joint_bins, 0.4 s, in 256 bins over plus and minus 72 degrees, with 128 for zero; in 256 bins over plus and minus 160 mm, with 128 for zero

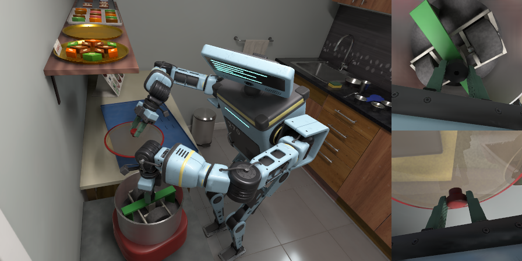R joints 124 45 -86 114 -113 81 -116, 567 -175 247, 57 7 -82, -12 99 0, 34. L joints 117 16 -90 69 90 -91 -166, 602 93 141, 0 0 -100, -62 -78 0, 37. Torso joints 409. Base. Camera 804 648 870, -45 -68 -58, -86 49 10

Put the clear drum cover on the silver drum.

128 128 128 128 128 128 128 59 128 128 128 127 128 128 127 109 128 128 128 128
